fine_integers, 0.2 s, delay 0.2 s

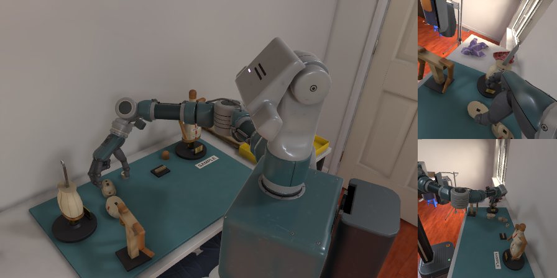R 596 -192 162, -25 13 -96, 43 90 1, 78, tips 15 0 124, 24 93 126, 6 93 126, -10 41 67, -21 39 60. Base. Camera -23 500 891, 34 -77 -54, -90 -43 5
59598,-19219,16174,-6294,-27879,-1067,7805,1484,-4,12420,2371,9320,12554,588,9282,12574,-990,4069,6651,-2111,3937,5976,0,0,0

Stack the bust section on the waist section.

60200,-19789,7592,-6742,-28121,-991,7825,1490,5,12423,2344,9282,12544,584,9300,12575,-991,4069,6649,-2175,3945,5934,26,16,-4
